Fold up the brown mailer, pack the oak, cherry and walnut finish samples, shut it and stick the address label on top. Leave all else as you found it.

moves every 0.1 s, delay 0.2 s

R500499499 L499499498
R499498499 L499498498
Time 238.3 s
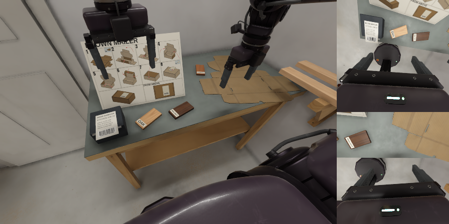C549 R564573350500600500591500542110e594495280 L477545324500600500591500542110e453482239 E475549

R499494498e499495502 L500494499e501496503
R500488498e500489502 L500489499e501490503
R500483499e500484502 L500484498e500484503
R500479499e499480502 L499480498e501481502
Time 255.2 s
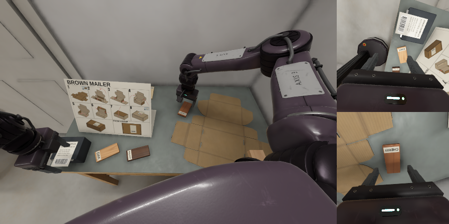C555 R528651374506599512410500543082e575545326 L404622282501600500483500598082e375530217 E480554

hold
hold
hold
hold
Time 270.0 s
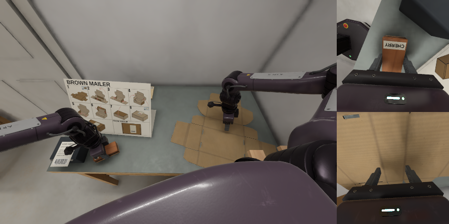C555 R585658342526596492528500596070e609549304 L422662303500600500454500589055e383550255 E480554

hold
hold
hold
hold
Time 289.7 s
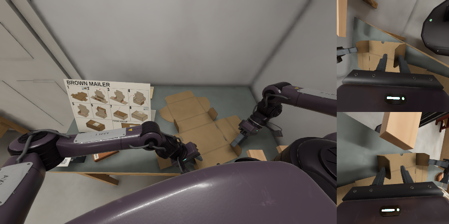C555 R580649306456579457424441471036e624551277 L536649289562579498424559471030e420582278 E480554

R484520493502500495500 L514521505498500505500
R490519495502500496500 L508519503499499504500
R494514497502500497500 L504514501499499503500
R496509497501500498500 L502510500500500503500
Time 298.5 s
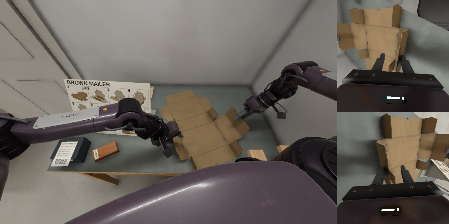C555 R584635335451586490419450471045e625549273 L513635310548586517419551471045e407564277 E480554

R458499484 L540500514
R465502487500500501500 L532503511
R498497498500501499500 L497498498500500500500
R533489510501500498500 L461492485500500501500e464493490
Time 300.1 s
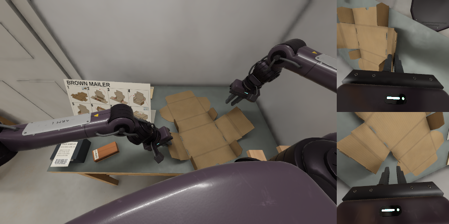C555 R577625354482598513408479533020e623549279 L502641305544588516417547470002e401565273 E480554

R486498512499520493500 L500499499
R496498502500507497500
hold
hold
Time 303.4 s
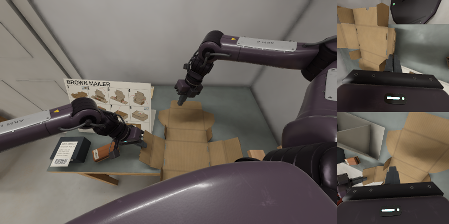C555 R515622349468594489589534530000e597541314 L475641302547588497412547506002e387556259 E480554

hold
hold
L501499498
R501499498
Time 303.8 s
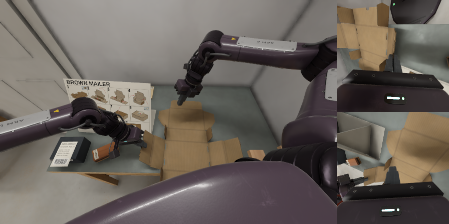C555 R514622348467594489589534530000e597541314 L475641302547588497412547506002e387556259 E480554

hold
hold
hold
L500499499500501500526
hold
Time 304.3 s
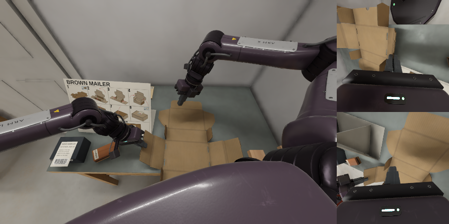C555 R515622348467594489589534530000e597542314 L475641302547588497412547506002e387556260 E480554

hold
hold
hold
hold
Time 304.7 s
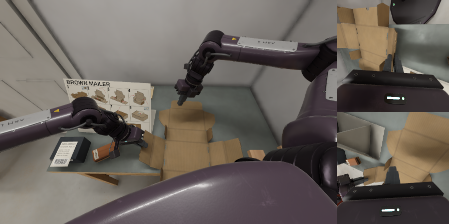C555 R515622348467594489589534530000e597542314 L475640302547588497412547507014e387556260 E480554

hold
hold
L494489499500499500500
L485471500499498500500
L483467500497491501500
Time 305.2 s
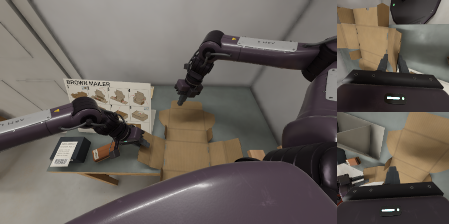C555 R515622348467594489589534530000e597542314 L475640302547588496412547507028e387556260 E480554

L491480499494480502500
L499492499491472502500
L501495499490470502500e499500500
L501495499491470503500
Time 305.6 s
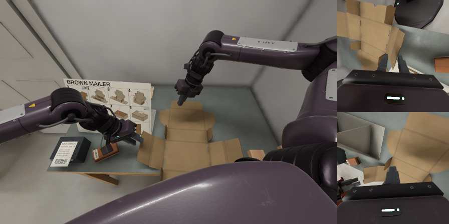C555 R515622348468594489589534530000e598542314 L470629303545589501412545484028e384551255 E480554

L500494499491471503500
L500495498490471502472
L500495499490470502500
L500496498491470503500
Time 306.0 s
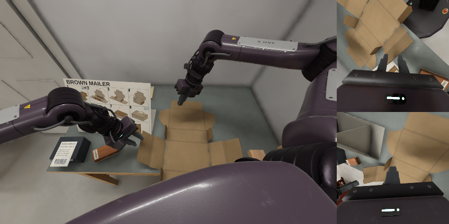C555 R515621348467594489589534530000e597541314 L470627303540591507428536440028e383551254 E480554

L499498498491471503500
L499499499491471502500e507498510
L500499498491470502500
L499499497490470503500
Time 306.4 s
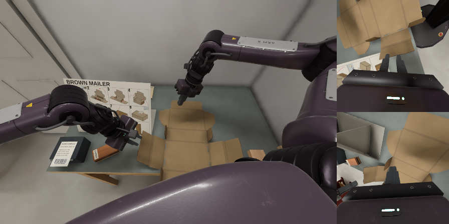C555 R515622348467594489589534530000e597542314 L470626302532594510462523410012e385552257 E480554

L500499497490471502500e508497511
Re497500502 L500498498491470502500e510488512
Re497500502 L500499497491470503500e511481513
L500499497493477502500e510483510
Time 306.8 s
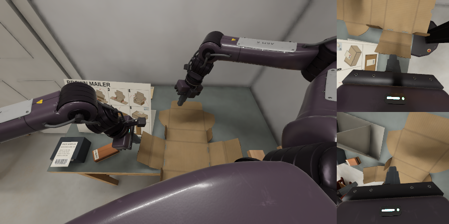C555 R515622348468594489589534530000e597542314 L470626302524597509506508401000e388551261 E480554

L499499498496490501500
L499499499499498500500
L499499499
hold
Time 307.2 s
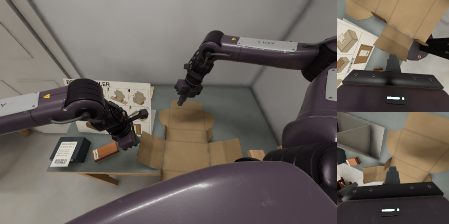C555 R515622348467594489589534530000e597542314 L470626301519598507533500405000e391545265 E480554

hold
B499500499
B494503491
B483509477
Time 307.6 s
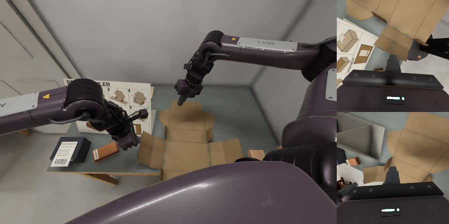C555 R515622348467594489589534530000e597542314 L470626301520598507533500405000e391545265 E480554

B472516461
B463522448
B456526439
B453527435
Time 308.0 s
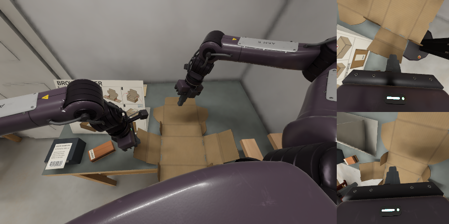C555 R515622347468594488589534530000e596541316 L470626300520598506532500405000e391545263 E480554

B453527435
B457526439
B463522447
B471517458
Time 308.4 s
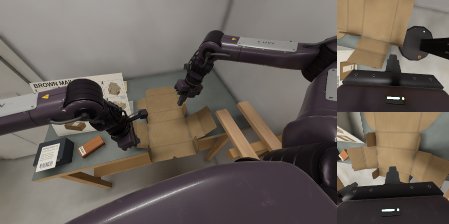C555 R514622348467594489589534530000e595542320 L470626302520598507532500405000e390545266 E480554

B481511473
hold
hold
hold
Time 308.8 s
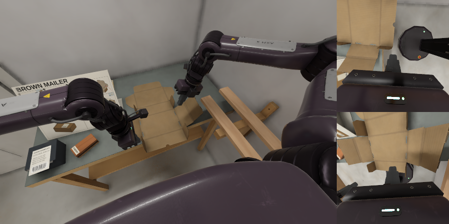C554 R514622349467594489589534530000e596542317 L470626303520598507532500405000e391545267 E480554

hold
hold
hold
hold
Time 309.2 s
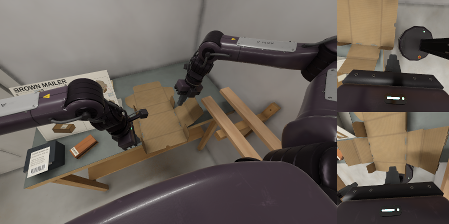C555 R515622348468594489589534530000e597542313 L470626301520598507533500405000e392545264 E480554

hold
hold
hold
R485514495500500502500 L503511493500500501500
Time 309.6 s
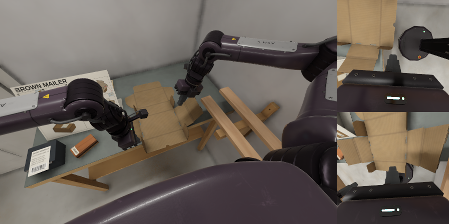C555 R515622348467594489589534530000e597542314 L470626302520598507532500405000e391545265 E480554

R470529491499500503500 L505523488499500502500
R465535490499500503500 L506528487499501503500
R465536491499500504500 L505528488499501503500
R468537491 L504527492
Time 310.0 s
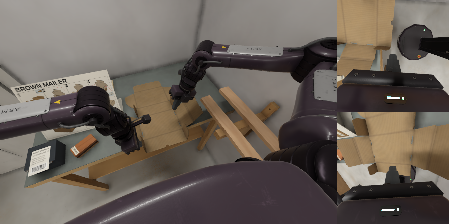C555 R506630346465593488588537530000e593544317 L472632299518598506532500405000e393548267 E480554

R471539492500501502500e473518513 L503526497500500501500
R472540492500501502500e471519512 L502525499
R475537494500500502500e473521509 L501522501
R485523496 L500513500
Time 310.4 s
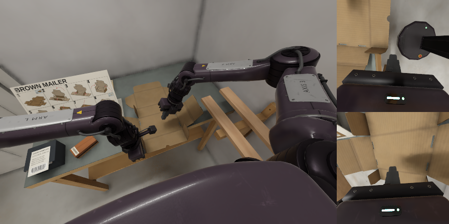C555 R493648343461591486587541529000e583552323 L474645296515599505531500405000e396554270 E480554

hold
hold
hold
R500499499
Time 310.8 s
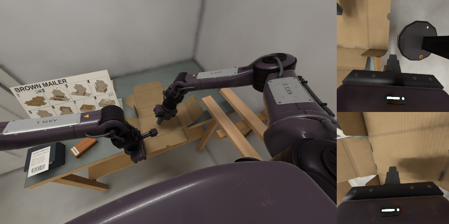C555 R487656342460591486586542529000e576558325 L474650296515599505531500405000e398558270 E480554

hold
R499500500
hold
hold
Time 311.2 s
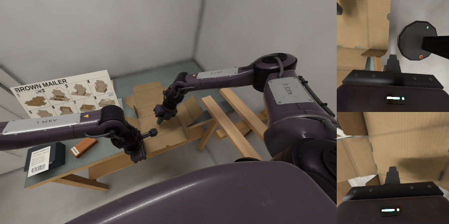C555 R487656342460591486586542529000e576558325 L474650297515599505532500405000e398558271 E480554

hold
R501516498 L500511503
R501530497 L499521507
R500527498 L498515509
R500515500 L497503508e502498502
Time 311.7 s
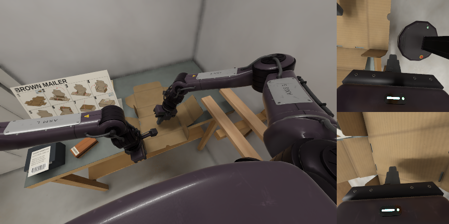C555 R487659342460591486586542529000e575560325 L474652298515599505532500405000e398559271 E480554

R500508499 L497495508
L497491510
L495488514
L494486518
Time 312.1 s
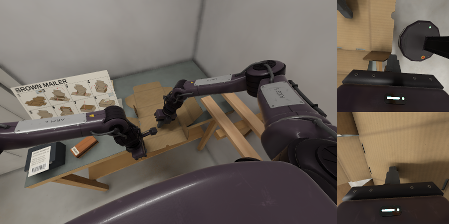C555 R487666342459590486586543529000e573564326 L473655302515599505531500405000e399560273 E480554

R501507498 L493486523501499500500
L492487526
L491491527
L490495528
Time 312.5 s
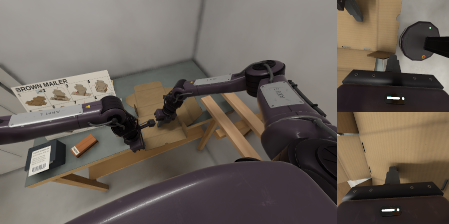C555 R487665343459590487586543529000e573563326 L471649308515599504531499405000e399556273 E480554

L489500529
L488505528e508497506
L488511528
L488515526
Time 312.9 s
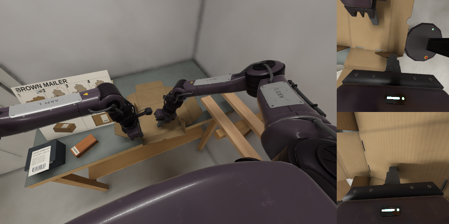C555 R487666343459590487586543529000e573564326 L468645320516599505532500405000e401554275 E480554

L492514514
hold
hold
hold
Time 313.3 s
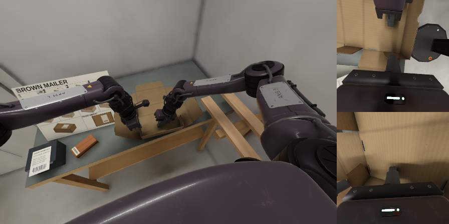C555 R487667343459590487586543529000e573564325 L464648331516599506532500405000e404554277 E480554

L498493497501500498500
L496479503504501497500
L490476525508500499500
L485485541510500502500
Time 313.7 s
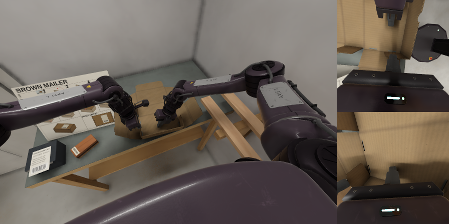C555 R487666343459590487586543529000e573564325 L463647331517598506532501405000e403554276 E480554

L484494549510500503500e512495510
Re497507500 L484501550509500503500e517498512
Re496502501 L483505550509500503500e521504513
L482507549509500503500e522507514
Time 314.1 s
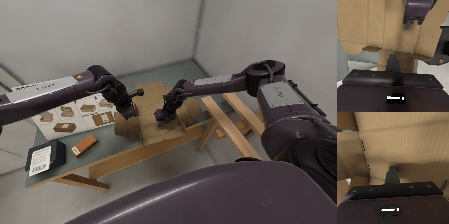C555 R487666343459590487586543529000e574564325 L458639347515597520532514406000e404550277 E480554

L482509548508500503500
L484512545507500503500
L490527531504499504500
L494540515501498505500
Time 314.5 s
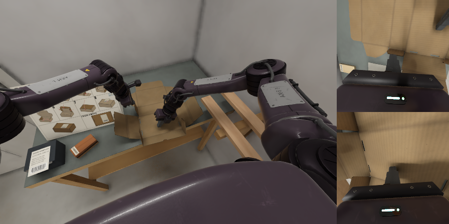C555 R487665343459590487586543529000e574563325 L450642369511594531530527409000e414552283 E480554

L498529505
hold
hold
hold
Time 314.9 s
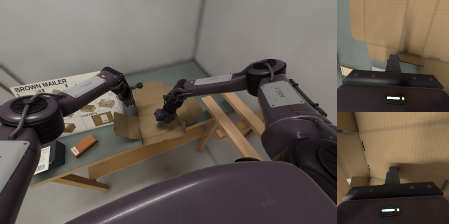C555 R487665342459590487586543529000e573563325 L447655378506594534530531410000e427561286 E480554

hold
hold
L504500497500503500500
L507500496499505500500
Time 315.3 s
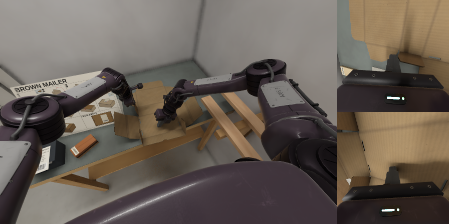C555 R487665343459590487586543529000e574563325 L447655379505594534530531410000e427561287 E480554

L505496494
L504491491499501500500
L504487486498501500500
R502507496500500499500 L505485482497500499500
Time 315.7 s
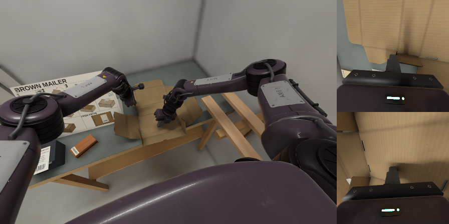C555 R487665342459590487586543529000e574563325 L450654377507594533526530408000e427561286 E480554

L506486479497500498500
L507488476497500499500e486488495
L508491472496500499500
L508495471496501499500
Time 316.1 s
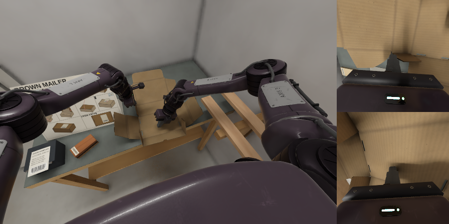C555 R487665342459590487585543529000e574563325 L451648371507595531526528408000e420556285 E480554

L508500471496501499500
L508504471496500498500
L508508472496500498500
L507511475496500499500
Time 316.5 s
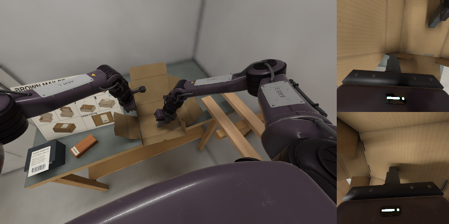C555 R487666342459590487585543529000e574563325 L455646359509596526526523406000e413552282 E480554

L504511483
L501510492
hold
hold
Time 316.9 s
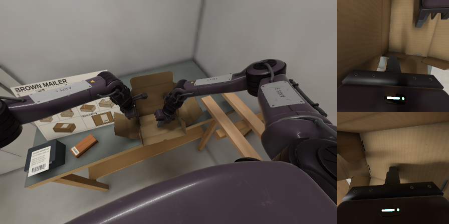C555 R487666343459590487585543529000e574563325 L458649351510597523527520406000e409554280 E480554

hold
R510484498500501497540
R518461500500502495540
R519447503501503495540e519471497
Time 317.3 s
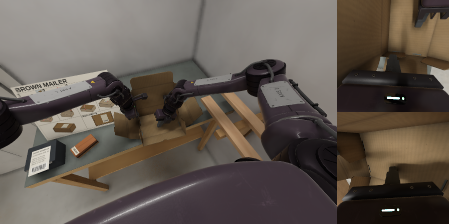C555 R487665343459591487586542529000e574563325 L458649351510597523527520406000e409554280 E480554

R519448502502501495540e516470497
R518459500504494494540
R518473497507485494530
R518486494509478494500
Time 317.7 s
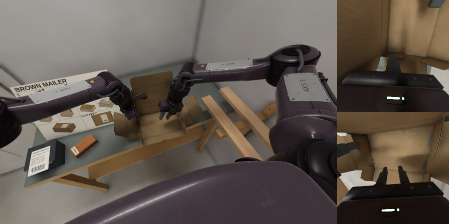C555 R496644343466594491589535529038e582552323 L458649351510597523527519406000e409554280 E480554

R517493494510474493500
R516495494511472493500
R516496493511471493500e498486500
R517496493511471493500
